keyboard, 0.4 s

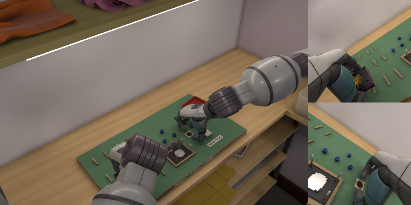R 111 780 764, -1 100 2, -64 -2 77, 21, tips 24 29 133, 25 87 136, 9 54 90. L -95 699 512, 0 100 1, 63 1 -78, 49, tips 21 -24 153, 33 -93 155, 9 -93 154. Base. Camera 799, -2 63 78, 100 3 0

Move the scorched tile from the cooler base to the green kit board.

R> r9 x1 middle 0 0 1 L> x15
